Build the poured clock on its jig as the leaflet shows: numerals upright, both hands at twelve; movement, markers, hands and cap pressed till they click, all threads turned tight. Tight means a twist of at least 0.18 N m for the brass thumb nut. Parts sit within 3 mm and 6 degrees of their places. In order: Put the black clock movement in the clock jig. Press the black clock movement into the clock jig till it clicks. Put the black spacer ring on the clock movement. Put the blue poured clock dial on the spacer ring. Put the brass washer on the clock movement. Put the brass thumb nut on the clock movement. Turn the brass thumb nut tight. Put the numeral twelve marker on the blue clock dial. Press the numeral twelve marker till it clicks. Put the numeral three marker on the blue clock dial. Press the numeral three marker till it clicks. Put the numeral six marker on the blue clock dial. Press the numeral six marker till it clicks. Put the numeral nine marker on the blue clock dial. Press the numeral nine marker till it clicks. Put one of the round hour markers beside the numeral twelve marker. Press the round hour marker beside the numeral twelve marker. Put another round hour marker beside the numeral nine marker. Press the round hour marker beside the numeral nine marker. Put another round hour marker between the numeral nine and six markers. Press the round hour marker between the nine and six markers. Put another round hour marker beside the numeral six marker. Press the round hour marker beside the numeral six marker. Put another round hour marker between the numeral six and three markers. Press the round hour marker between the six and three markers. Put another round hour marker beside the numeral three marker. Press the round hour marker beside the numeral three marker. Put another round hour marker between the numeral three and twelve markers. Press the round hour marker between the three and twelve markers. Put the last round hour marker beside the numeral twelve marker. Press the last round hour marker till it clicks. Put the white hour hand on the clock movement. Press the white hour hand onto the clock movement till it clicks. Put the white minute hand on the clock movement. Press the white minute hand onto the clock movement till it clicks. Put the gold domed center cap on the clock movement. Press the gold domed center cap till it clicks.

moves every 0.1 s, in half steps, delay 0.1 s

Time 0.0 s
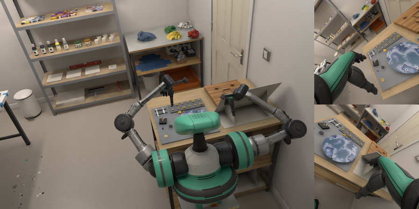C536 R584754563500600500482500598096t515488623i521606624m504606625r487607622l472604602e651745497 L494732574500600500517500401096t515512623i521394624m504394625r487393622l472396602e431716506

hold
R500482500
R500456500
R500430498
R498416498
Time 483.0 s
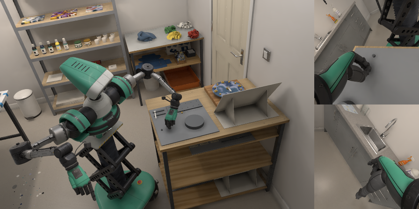C536 R394742425499600500562500422070t515488623i516602625m506544574r490540566l478539560e303720472 L488807597500600498553501585000t515450619i524446625m505440627r490457556l478458551e454735679

L500502500t501500500
L499502498t501505502i499503499m500508495r500501502l500501501
Lt500514504i500494500m501499497r500501503l501502505
Lt500520505i501488501m501493498r500502508
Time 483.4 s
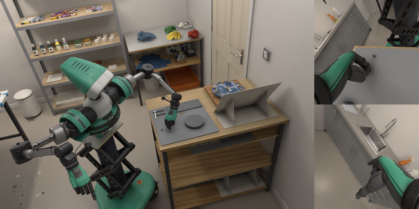C536 R394742426499600500562500422070t515488623i516602625m506544574r490540566l478539560e303720472 L487807597500600499553501585000t515453620i524447624m505442626r490457557l478459552e454735678

Lt500518504i501486501m501492499r500502507l501501506
Lt500510502i500489501m500493501
Li499496500m500497500r500500502l500501502
Lt500501500i499500500r500500502l500500501
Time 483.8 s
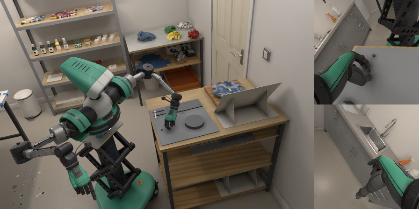C536 R394742426499600500562500422070t515488623i516602625m506544574r490540566l478539560e303720472 L488808597500600500553500585025t515473625i524432625m506433625r490460565l479461559e454735678

L500496500m500501500r500500501l500500501
L500486500
L500472500i500501500
L499464496
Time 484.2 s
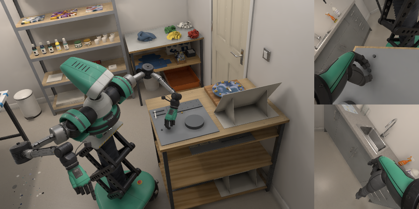C536 R394742426499600500562500422070t515488623i516602625m506544574r490540566l478539560e303720472 L488806597500600500553500585024t515473624i524433625m506434625r490460566l479461559e454735678

L496460489
L492454469
L487446448
L480438427
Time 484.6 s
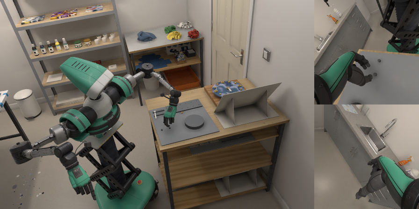C536 R394742426499600500562500422070t515488623i516602625m506544574r490540566l478539560e303720472 L486797593500600499553500585024t515473624i524434625m506434625r490460566l479461560e454734679

L475436413
L474440403
L473450400500498500500
L471458396e555532426
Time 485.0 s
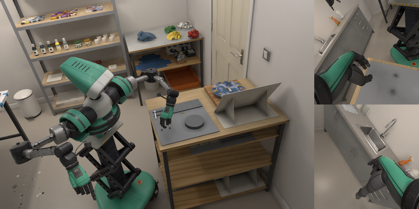C536 R394742426499600500562500422070t515488623i516602625m506544574r490540566l478539560e303720472 L480783572500600500552500585024t515473624i524434625m506434625r490460566l479461560e464743667

L471462394500496500500
L471464394
L471464394
L471464394500496500500
